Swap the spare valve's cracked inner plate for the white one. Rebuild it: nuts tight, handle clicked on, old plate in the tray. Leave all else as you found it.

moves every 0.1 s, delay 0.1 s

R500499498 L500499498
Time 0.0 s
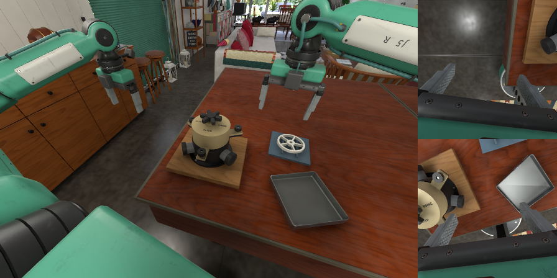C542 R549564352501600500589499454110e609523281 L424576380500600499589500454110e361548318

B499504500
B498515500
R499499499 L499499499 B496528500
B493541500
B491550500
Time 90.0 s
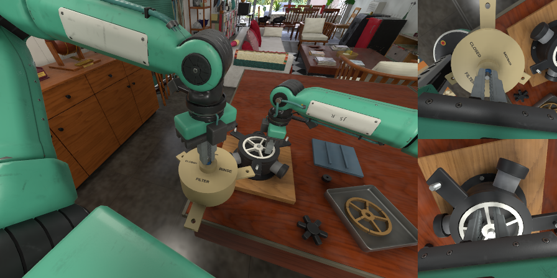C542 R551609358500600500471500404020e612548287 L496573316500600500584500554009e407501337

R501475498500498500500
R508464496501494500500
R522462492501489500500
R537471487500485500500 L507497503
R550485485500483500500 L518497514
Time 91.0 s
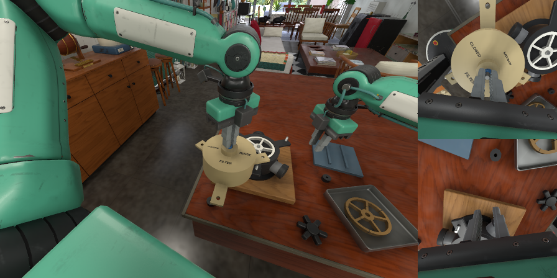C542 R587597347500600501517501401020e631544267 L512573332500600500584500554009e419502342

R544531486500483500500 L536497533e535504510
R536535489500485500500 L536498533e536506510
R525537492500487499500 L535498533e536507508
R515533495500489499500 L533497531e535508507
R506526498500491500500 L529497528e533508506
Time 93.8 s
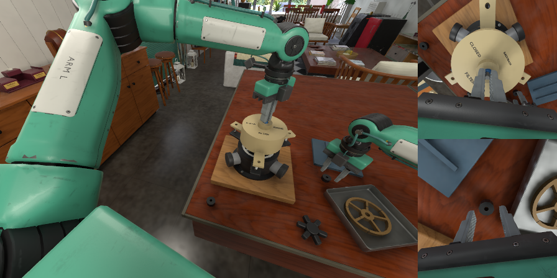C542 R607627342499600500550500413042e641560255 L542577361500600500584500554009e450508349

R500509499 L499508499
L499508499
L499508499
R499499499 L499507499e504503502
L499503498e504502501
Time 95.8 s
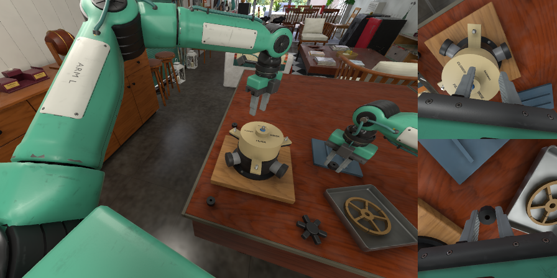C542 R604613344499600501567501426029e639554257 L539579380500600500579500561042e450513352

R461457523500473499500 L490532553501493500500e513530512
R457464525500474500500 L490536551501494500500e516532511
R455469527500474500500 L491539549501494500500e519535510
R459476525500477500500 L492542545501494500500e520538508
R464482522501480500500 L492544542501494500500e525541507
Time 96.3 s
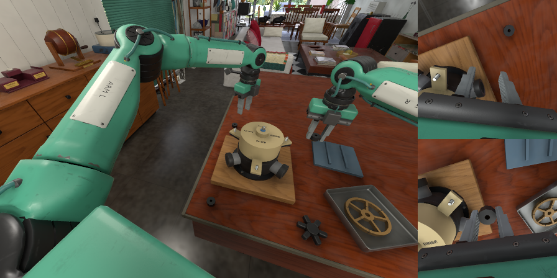C542 R584592357500600500595500467029e625544274 L534598408499600499571501570042e456528358

R472489516501484500500 L494542534501494500500e525539504
R480495511501489500500 L496538524501495500500e522536502
R489498505500494500500 L498532514501496500500e518529500
L499525506
L500513501501499500500
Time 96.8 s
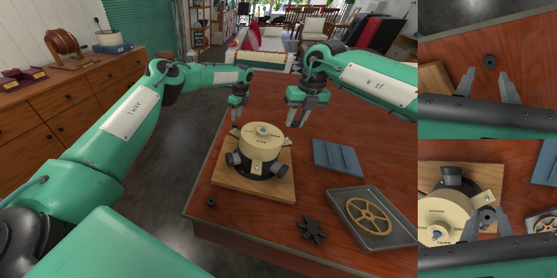C542 R570586366500600500600500493029e614541283 L531619425499600499564501577042e466546360

hold
hold
hold
R500499499
hold
hold
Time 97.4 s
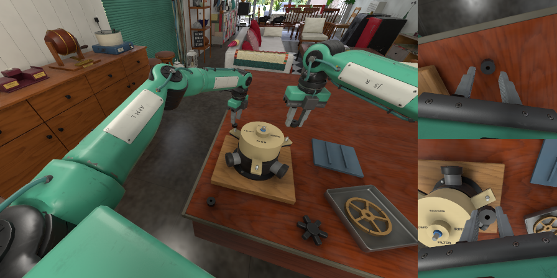C542 R570586366500600500600500493029e614541283 L531623426499600500563501577042e467548360

R501499499
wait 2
R500499498
hold
R500507499 L499505499
R500523500 L499515500
R500531500 L499521500
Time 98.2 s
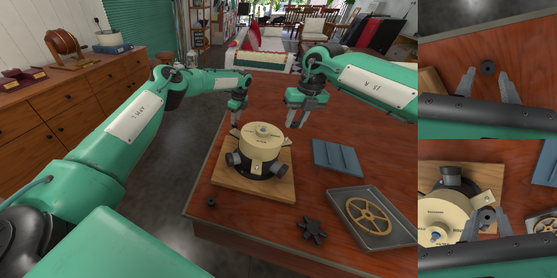C542 R570589366500600500600500493029e614542284 L531625426499600500563501577042e467549360

R500528499 L499519499
R499520499 L499511498
R500516498501500500500 L499503498
R500510498
L500499498
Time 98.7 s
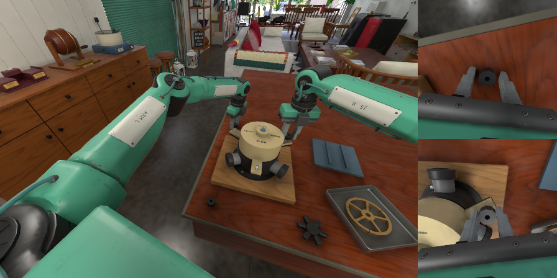C542 R570602366500600500600500493029e615549284 L530632426499600500563501577042e468554360

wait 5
L500498498
hold
hold
hold
L499499498500500500460
L499499498500500500460
L500498498501500500460
hold
hold
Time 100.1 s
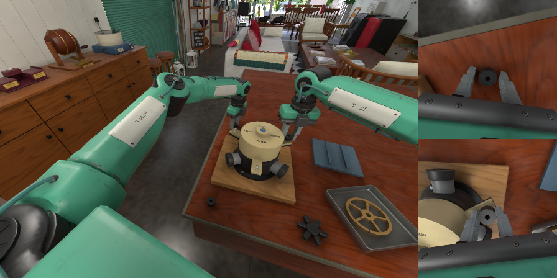C542 R570602366500600500600500493029e615549284 L530632426499600500563500577042e468554360

L499499499500500500472
hold
L500499498
L500493498
L500483498
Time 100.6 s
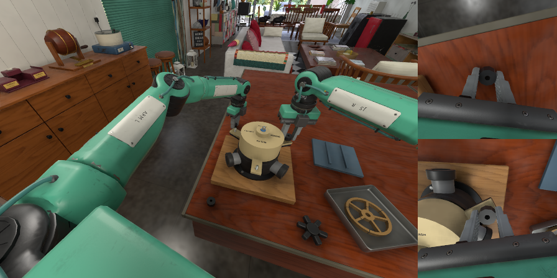C542 R570602366500600501600500493029e615549284 L530632426499600500563500577028e468554360

L499469496500499500500e500485499
L499458492500497500500e496475498
L498450483500495500500e487468498
L496448472500494500500e477463497
L494451462499493500500e473461495
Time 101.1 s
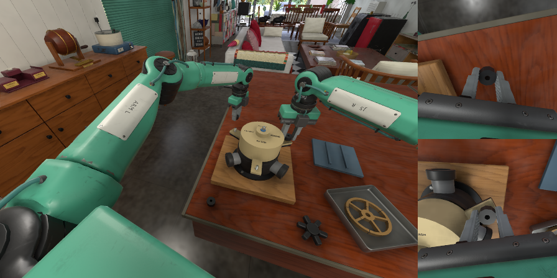C542 R570602366500600500600500493029e615549284 L530615422500600500560500580028e462541360

L493455455499493500500e472463493
L493461450499493500500e472467491
L492466447499493500500e474470490
L493472448499494500500e478475490
L494479452499495500500e482480491
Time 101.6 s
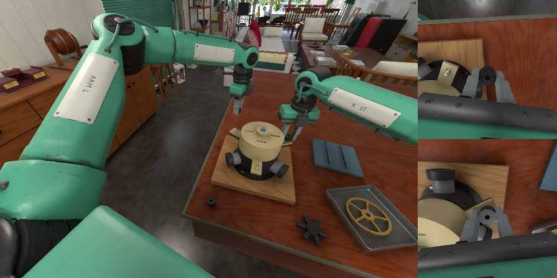C542 R570602366500600501600500493029e616549284 L526592399500600500549500587028e445520355

L495486460499496500500
L496493469499496500500
L497497479
hold
hold
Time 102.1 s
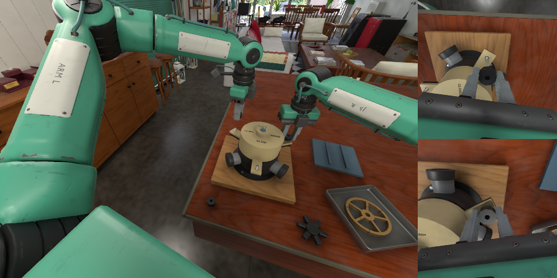C542 R570603366500600501600500493029e616550284 L524586380500600500543500590028e437512352

hold
hold
L501499498
hold
L501500499
hold
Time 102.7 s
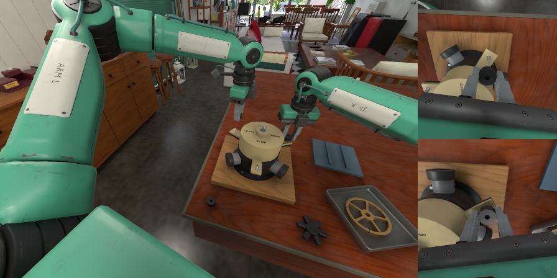C542 R570603366500600501600500493029e616550284 L524586380500600499543500590028e437512352

hold
hold
L498513500
L497528501
L498530500e506512506
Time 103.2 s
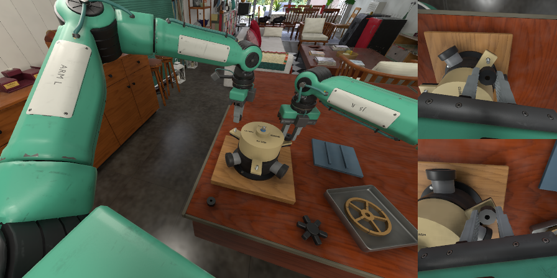C542 R570603366500600501600500493029e615550284 L523591380500600499543501591028e437513352

L500522499
L500516498
L500513499
L500507499
hold
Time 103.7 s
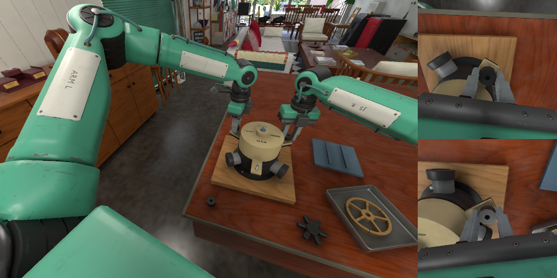C542 R570602366500600501600500493029e616549284 L523601381500600500543500590028e438518355

hold
R500500498499523500500 L500501498501523500500
R500500498499546501500e498497501 L500501498501546500500e499512505
R500500498499555501500 L500501499501554500500
R500500498499555501500 L500501499501555500500e499513505
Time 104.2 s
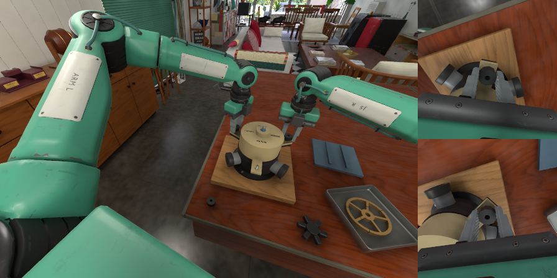C542 R570602366500600500588500452029e615548284 L523601381500600500577500564028e437520356

R500500498500556501500 L500500499501556500500
R500500498500556501500 L500500499501555500500e499513505
R501500498499556501500 L500500499501556500500
R501500498500555501500 L501500499501556500500e500511504
R501500498500555501500 L501500499501555500500
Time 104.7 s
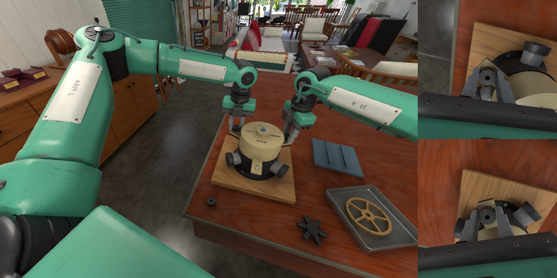C542 R570602366500600500503500400029e615547284 L523601381500600500594500466028e435527358

R501500498499556501500 L501500499501555500500e499510503
R500500498499556500500 L501500499501555499500
R500500497499555500500 L501500499501556499500e500510503
R500500497499555500500 L501500499501556500500
R500501497499556501500 L502500499501556500500e501510503
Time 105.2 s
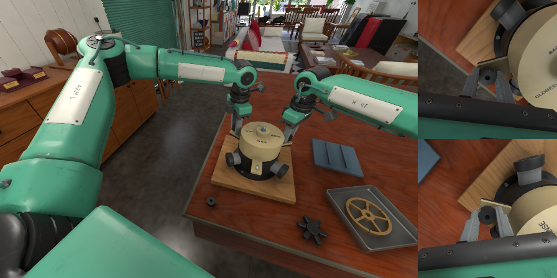C542 R570603366501600501415501447029e615545284 L523601381500600500519500402028e434531359

R500501497499556501500 L502500498501555499500
R500501497499555501500 L502500498501555499500e500508502
R500500497499555501500 L502500498501556499500
R500500497499556501500 L502500498501556499500e501508502
R499500497499556501500 L502500498501555499500
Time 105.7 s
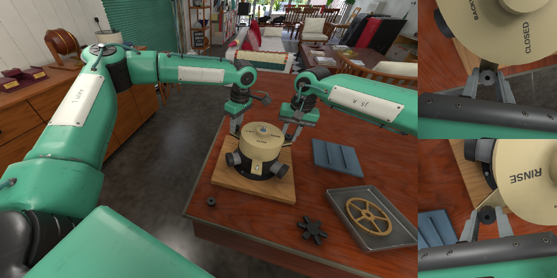C542 R571603366501600500411501546029e615543283 L523602381500600500425499434028e433535360

R499500497499555501500e496494502 L501500497501556499500e501509502
R499501497499555501500 L501500497500556499500
R499501497499555501500 L501500497500555499500e501508502
R499501497499556501500 L501500497500555499500
R499501497500552501500 L501500497500552499500e500506501
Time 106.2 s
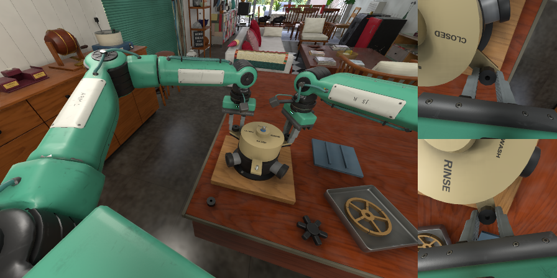C542 R571603366500600500495500600029e613539283 L523602381499600500405500531028e433539361

R499501497500533501500 L501500497500533499500
L500500497500512499500
hold
hold
R499501498499500500510 L500500497500500500510
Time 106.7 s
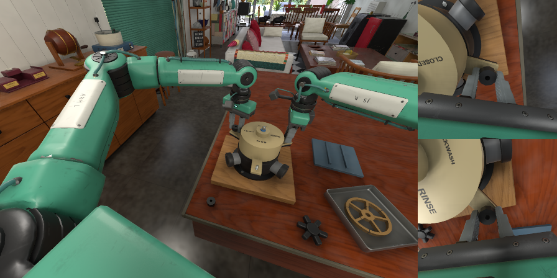C542 R571603366500600500533500594029e613537283 L523602381500600500424500565028e432540361

hold
R499500498
hold
R500498499501496500500 L501499499500497499500
R500499499501477500500 L500499499500477500500
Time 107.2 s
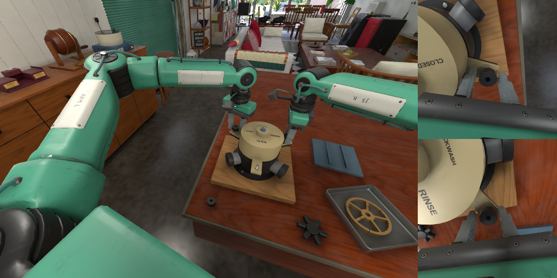C542 R570603366500600499533501594039e613537283 L523602381500600500424500565038e432540361

R500499499500457500500 L500498499500456500500
R501499499500447500500 L501498499500447500500e503494499
R500499498501445500500 L500499499500446500500
R500499498501445500500 L500499498500445500500e503494499
R500499499500446500500 L500499498500445500500
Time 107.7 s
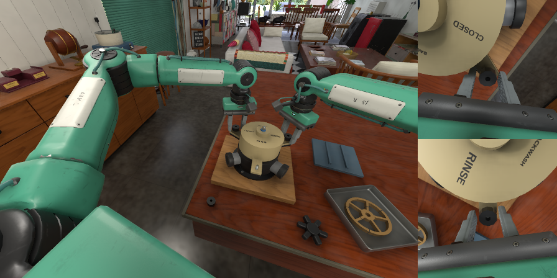C542 R570603366500600500450500587039e614540283 L523602381500600500401500485038e432538361

R500499499500445500500 L500499499500445500500e504494499
R501499499501445500500 L500499499499445499500
R501499499501445500500 L500499499499445500500e504494499
R500499498501445500500 L500498499500445500500
R500499498501445500500 L500498499500445500500e505493499
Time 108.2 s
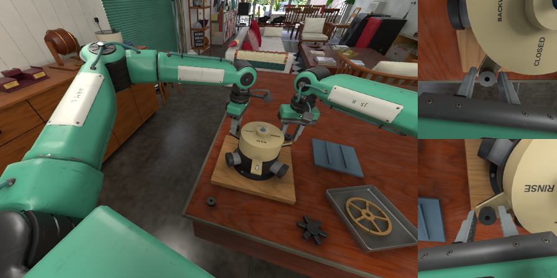C542 R570603366500600500400500501039e614543284 L523602381500600500463500407038e433535360

R500499499501445500500 L500499498500445500500
R500499499500445500500 L500499499500445500500e506494499
R500499499500445500500 L500499499500445500500
R500499499501445500500 L500499499499445500500e505492498
R501499498501445500500 L500499498499446500500
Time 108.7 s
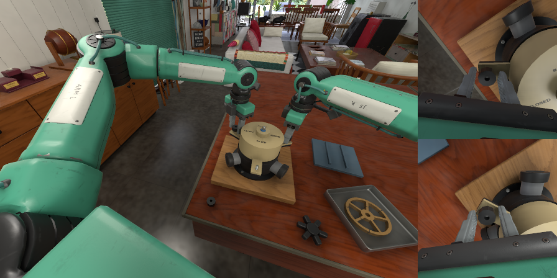C542 R570603366500600500449500414039e615546284 L523602381500600500562500421038e434531359

R501499498501445500500 L500498498500446500500e505492498
R500499499500446500500 L500499498500445500500
R500499499500445499500e497501502 L500499499500445500500e506491497
R500499499501445500500 L500499499500445500500
R500498498501445500500 L500498499500445500500e506491497
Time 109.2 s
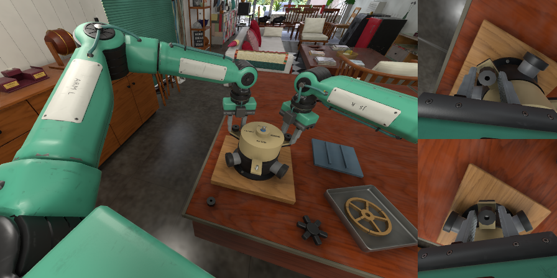C542 R570603366500600500548500412039e615547284 L523602381499600500599501513038e435525357

R500499498500445500500 L500498499500445500500
R500499499500445500500 L500499499500445500500e507489496
R500499499501449500500 L500499499500449500500
R500499499501468500500 L500499498500468500500
R500499499500489500500 L500499498500489500500
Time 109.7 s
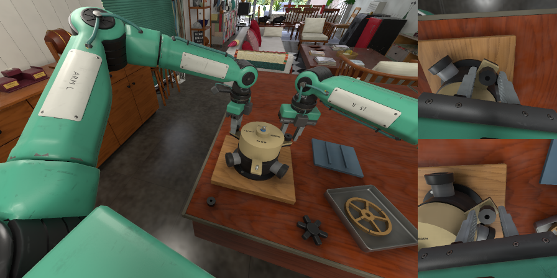C542 R570603366499600500600501490039e616549284 L523601381499600500545501589038e438519355

L500499499
hold
R500499498500500500462 L500499499501500500462
hold
hold
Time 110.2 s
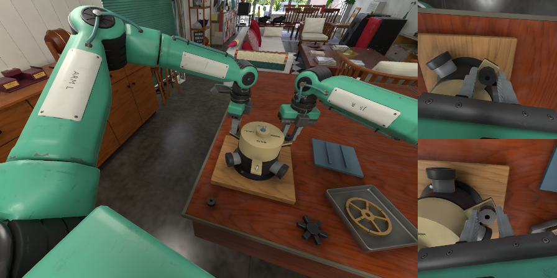C542 R570603366499600500600501495029e615549284 L523601381500600500541500591029e438518355

hold
R500499498500504500500 L500499498500504500500
R500499498500523500500 L500499498500523500500e501506503
R500499498500544500500 L500499498500544500500
R500499498500554500500 L500499498500553500500e498513505
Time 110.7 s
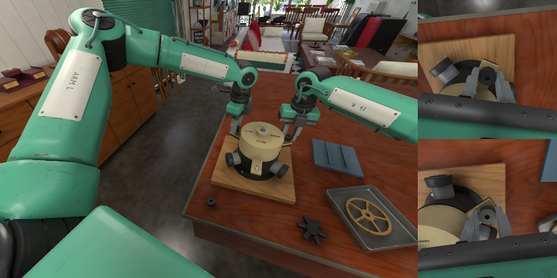C542 R570603366499600500596501471029e615549284 L523602381499600500561500579029e438519355

R500499498499555500500 L500499499500555500500
R500499498499554500500 L500499499500555500500e499513505
R501499498499555500500 L500499499500555500500
R501499498499555500500 L501499499500555500500e500512504
R501499498499555500500 L501499499500555500500
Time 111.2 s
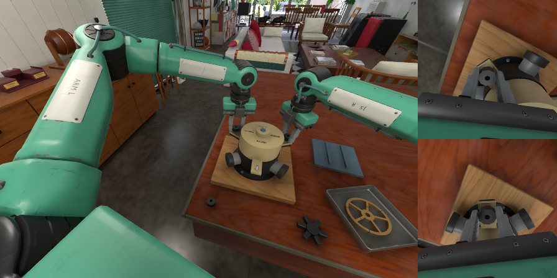C542 R570603366500600500524500403029e615548284 L523602381500600500599500487029e435526357

R501499498499555500500e497495501 L501499499501555500500e500512504
R500499498499556500500 L501499499501555500500e500509503
R500499498499555500500 L501499499500555500500
R500499497499555501500 L501499499500555500500e501510503
R500499497499555501500 L501499499501555499500
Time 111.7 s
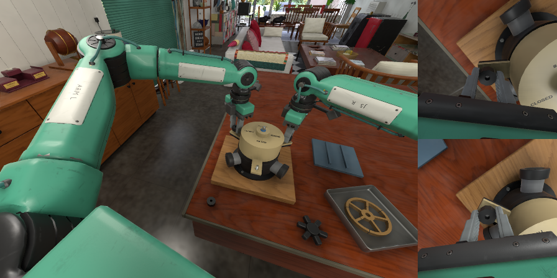C542 R570603366501600500428501431029e615545284 L523602381500600500539500408029e434531359

R500499497499555501500 L501499498501555499500e501507502
R500499497499555501500 L501498498501555500500
R500499497499555501500 L501498498501555500500
R500499497499555501500 L501498498501555499500e502510503
R500499497499555501500 L501498498501555499500
